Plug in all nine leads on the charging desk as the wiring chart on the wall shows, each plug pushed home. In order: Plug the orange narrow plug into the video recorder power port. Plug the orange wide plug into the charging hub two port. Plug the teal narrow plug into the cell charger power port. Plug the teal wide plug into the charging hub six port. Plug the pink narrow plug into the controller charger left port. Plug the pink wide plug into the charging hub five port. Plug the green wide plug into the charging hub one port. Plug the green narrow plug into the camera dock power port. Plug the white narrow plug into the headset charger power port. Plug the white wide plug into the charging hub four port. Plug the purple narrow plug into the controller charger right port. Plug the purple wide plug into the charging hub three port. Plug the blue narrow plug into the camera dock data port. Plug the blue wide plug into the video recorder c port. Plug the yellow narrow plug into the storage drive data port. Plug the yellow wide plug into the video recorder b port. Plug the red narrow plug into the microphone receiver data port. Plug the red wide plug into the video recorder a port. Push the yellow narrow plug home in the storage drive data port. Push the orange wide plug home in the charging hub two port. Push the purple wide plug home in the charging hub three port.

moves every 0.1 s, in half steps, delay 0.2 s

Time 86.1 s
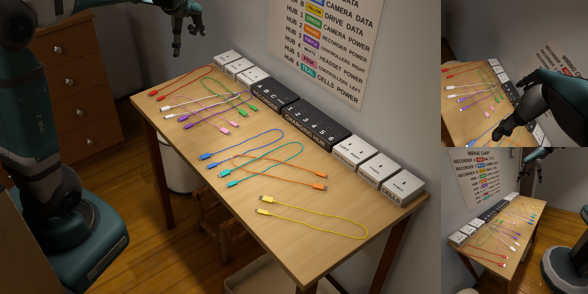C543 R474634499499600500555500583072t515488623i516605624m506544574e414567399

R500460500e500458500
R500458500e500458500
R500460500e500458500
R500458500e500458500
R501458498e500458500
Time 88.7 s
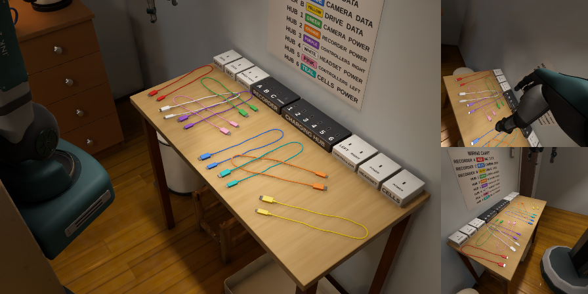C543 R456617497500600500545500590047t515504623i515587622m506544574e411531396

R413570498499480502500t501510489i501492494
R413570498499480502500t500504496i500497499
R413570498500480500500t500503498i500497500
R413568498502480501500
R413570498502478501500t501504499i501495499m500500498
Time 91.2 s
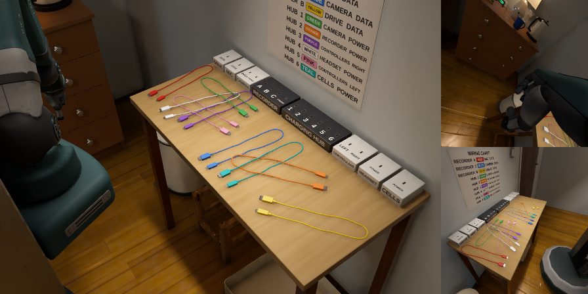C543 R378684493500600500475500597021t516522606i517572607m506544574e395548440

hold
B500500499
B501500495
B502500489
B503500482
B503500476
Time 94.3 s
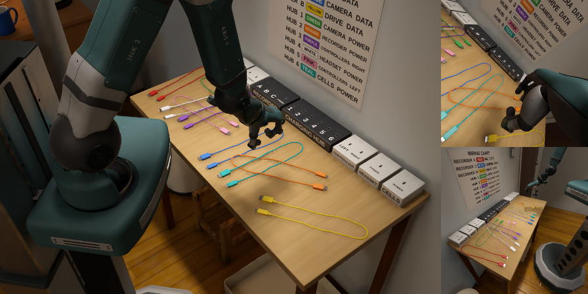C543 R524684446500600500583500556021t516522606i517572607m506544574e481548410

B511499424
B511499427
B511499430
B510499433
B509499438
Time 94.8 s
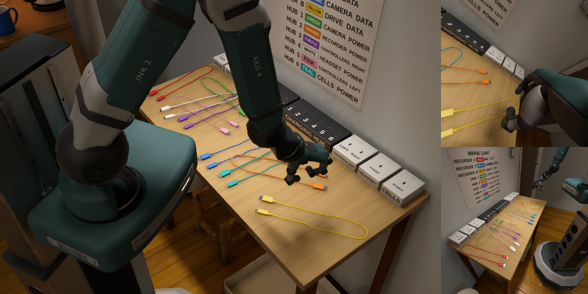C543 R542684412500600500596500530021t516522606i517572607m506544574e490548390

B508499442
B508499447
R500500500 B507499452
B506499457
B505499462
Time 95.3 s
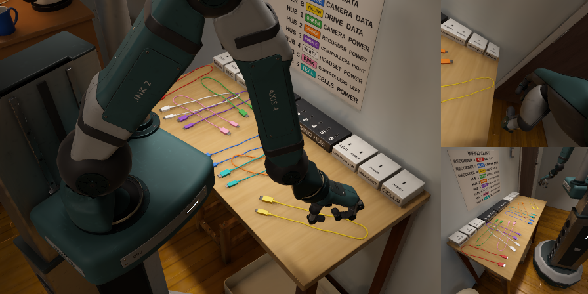C543 R549684384500600500600500508021t516522606i517572607m506544574e494548374

B505499468
B504499473
R500500500 B503499479
B502499485
R500500502 B501499491
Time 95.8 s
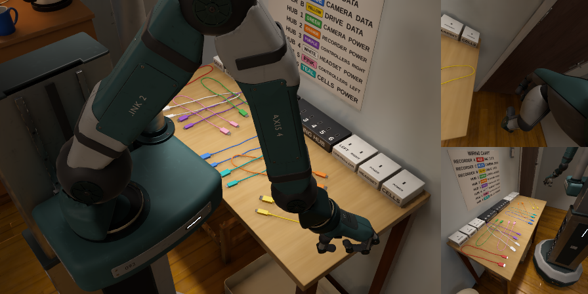C543 R550684367500600500600500496021t516522606i517572607m506544574e494548366

R500500502
hold
hold
hold
B500500500 E502501
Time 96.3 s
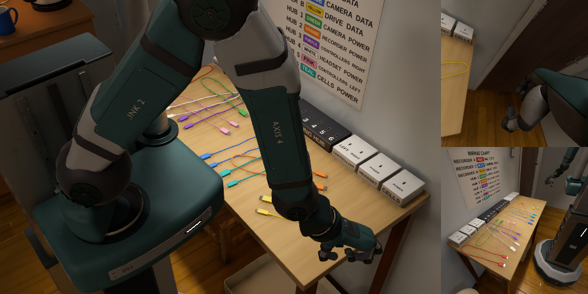C543 R550684365500600500600500493021t516522606i517572607m506544574e494548365

E515504
E539510
E569518
E599525
E625532
E646538
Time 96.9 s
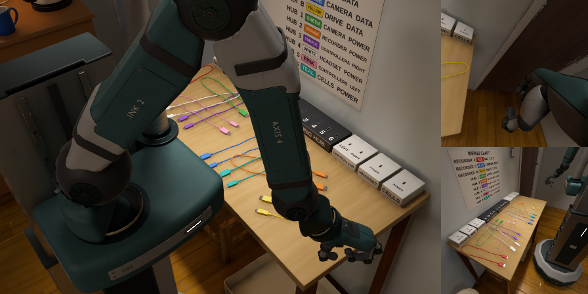C543 R550684365500600500600500493021t516522606i517572607m506544574e494548365

E659541
E665543
E661542
E651539
E632534
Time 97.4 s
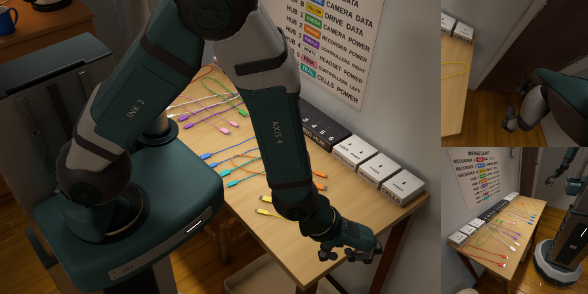C543 R550684365500600500600500493021t516522606i517572607m506544574e494548365

E607527
E576520
E544512
hold
hold
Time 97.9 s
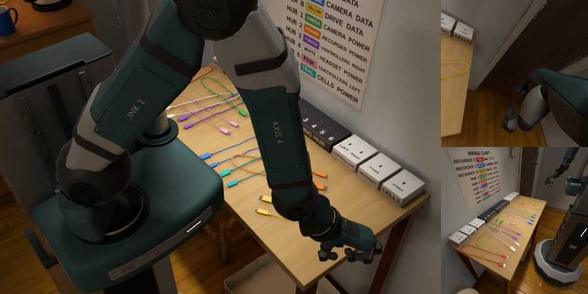C543 R550684365500600500600500493021t516522606i517572607m506544574e494548365

hold
hold
hold
hold
R502510542500488500500t500501500
R504522587500476500500t500504499i500497499m500500499
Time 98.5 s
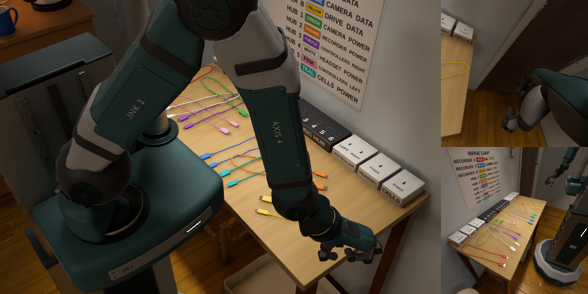C543 R550684365500600500600500493021t516522606i517572607m506544574e494548365

R506528606500472500500t501503500i500497500m500499500
R504528607500472500500t500504499i500496499m500500499
R504526607500474500500t500500501i500499501m500500501
R503526609502474501500t500502500i500497500m500500499
R505528612500474500500t500498501i500501501m500500501
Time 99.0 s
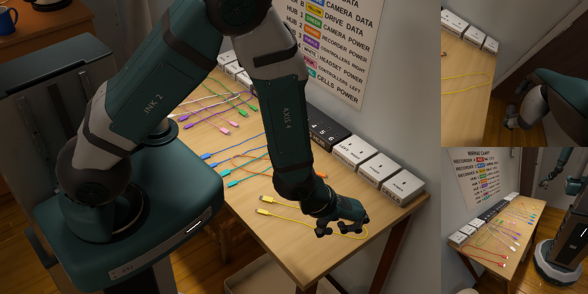C543 R551691389500600499599500517015t517526606i517569607m506543574e500553377

R505528610501474498500t500499500
R503528609502476499500i500501500
R503526611502476501500
R503526611500478500500
R501526609500478500500
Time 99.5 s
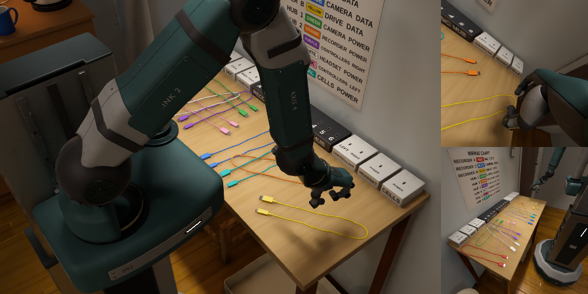C543 R553698417500600499592500539016t517525606i517569607m506543575e504561393

R501526609502480499500
R501528609502480499500
R503530605500482500500
R501534596500484500500
R499540566501488498500
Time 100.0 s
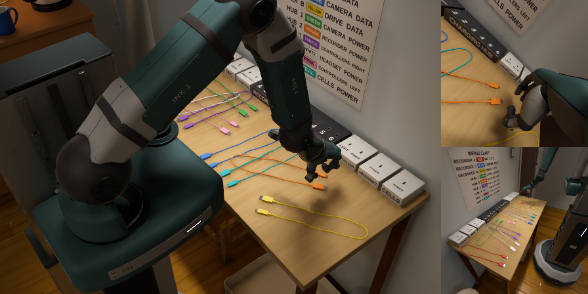C543 R554706445500600499583501556016t517525606i517569607m506543575e504572408

R498540535
R498526514
hold
hold
R498500499500500500500
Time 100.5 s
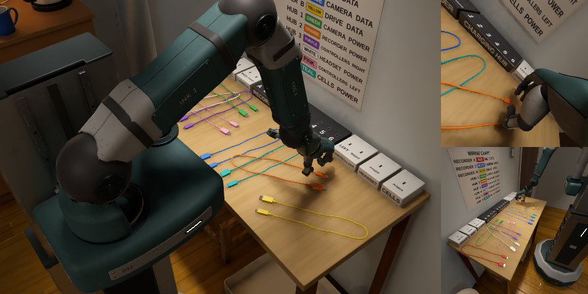C543 R554713454501600499580500560016t517525606i517569607m506543575e505580414

R504504499
R522526504497496497500
R535548508493492496500
R527538508495494496500
hold
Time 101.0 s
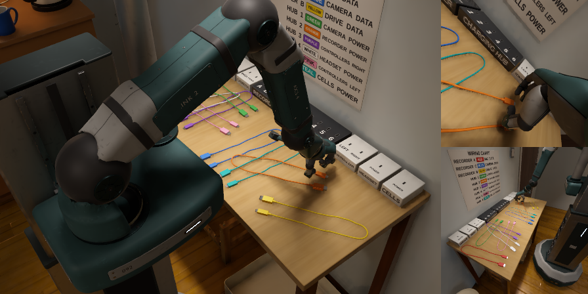C543 R558719455502600497578500563016t517525606i517569607m506543575e508586415

R500498500
hold
hold
hold
R499500498
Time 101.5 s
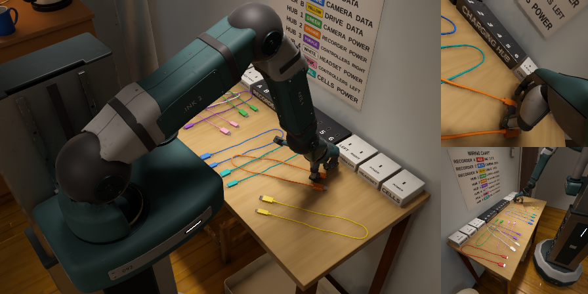C543 R560720456503600496577500563016t517525606i517569607m506543575e508587415

hold
hold
hold
R498502499
R499506502500498500500
R499510502
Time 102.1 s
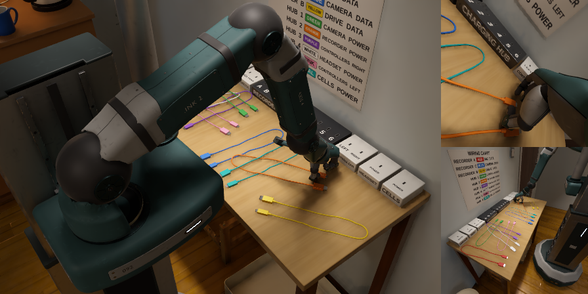C543 R560721455503600496577500563016t517525606i517569607m506543575e509588415

R499510502
R500510500
R500510500
R500512500
R500500500500500500500
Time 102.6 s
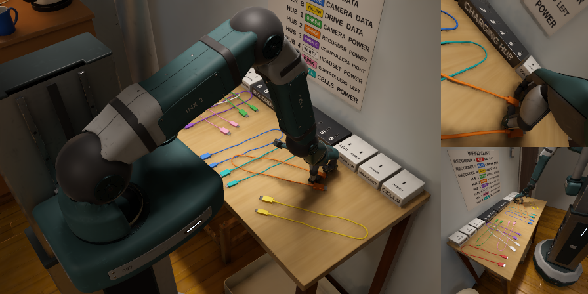C543 R560723456503600496577500564016t517525606i517568607m506543575e509590415

Ri499501502
hold
hold
hold
hold
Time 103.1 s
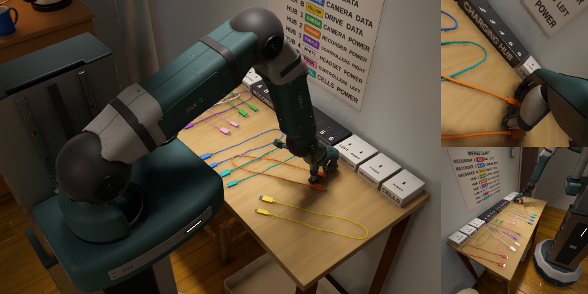C543 R560723456503600496577500564016t517525606i517568607m506543575e509590415

R496504499
R494506500
R493506502
hold
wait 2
Rt501505500i501496501
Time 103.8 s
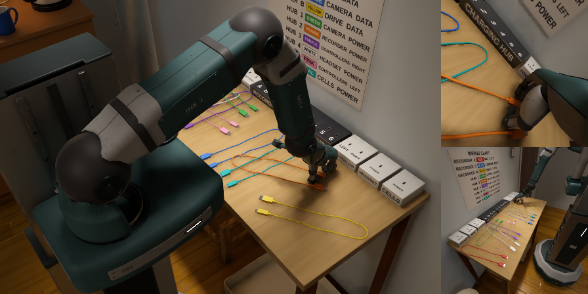C543 R559723456503600497577499564016t517525606i517569607m506543575e509590416

hold
Ri501496500
R497506497i500496500
Rt500501500i500496501
R499506498t500497501i500496501
Ri500496501
